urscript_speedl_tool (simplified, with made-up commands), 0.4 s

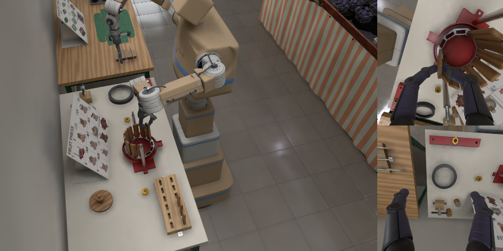R -400 1223 1568, 0 100 0, 29 0 -96, 126, tips 0 -74 146, 0 74 147. L -209 1363 1129, 1 100 0, -69 1 -72, 4, tips 0 11 146, 0 -10 146. Base. Camera 1537, 1 77 64, 100 -1 0

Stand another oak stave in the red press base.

right: speedl(in_tool([0.000, 0.000, 0.000, 0.00, 0.00, 0.00]), a=5)
right: rq_move(0)
right: set_thumb([0.000, 0.000, 0.000])
right: set_index([0.000, 0.000, 0.000])
left: speedl(in_tool([-0.001, 0.001, 0.026, 0.00, 0.00, 0.00]), a=5)
left: rq_move(255)
left: set_thumb([0.000, 0.000, 0.000])
left: set_index([0.000, 0.000, 0.000])
set_base([0.000, 0.000, 0.000])
